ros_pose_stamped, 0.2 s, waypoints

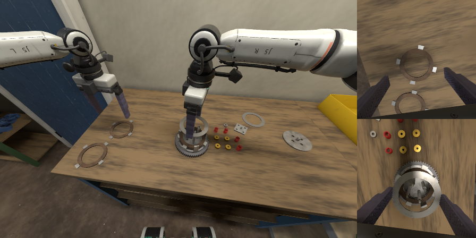R 449 -58 126, 0 0 -100, -94 35 0, 104. L 525 279 111, 0 0 -100, -20 -98 0, 121. Base. Head 0 46. Camera 151 0 456, 70 0 -72, 0 -100 0
right_pose: {position: {x: 0.4493, y: -0.0582, z: 0.1264}, orientation: {x: -0.570, y: 0.822, z: 0.000, w: 0.000}}
right_gripper: {position: 0.1044}
left_pose: {position: {x: 0.5249, y: 0.2792, z: 0.1111}, orientation: {x: 0.995, y: -0.103, z: -0.001, w: 0.000}}
left_gripper: {position: 0.1213}
base: {forward: 0.0000, left: 0.0000, turn_left: 0.000}
head: {pan: -0.001, tilt: 0.799}

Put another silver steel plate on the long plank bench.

right_pose: {position: {x: 0.4493, y: -0.0612, z: 0.1264}, orientation: {x: -0.570, y: 0.822, z: 0.000, w: 0.000}}
right_gripper: {position: 0.0946}
left_pose: {position: {x: 0.5249, y: 0.2782, z: 0.1131}, orientation: {x: 0.995, y: -0.103, z: -0.001, w: 0.000}}
head: {pan: -0.001, tilt: 0.796}
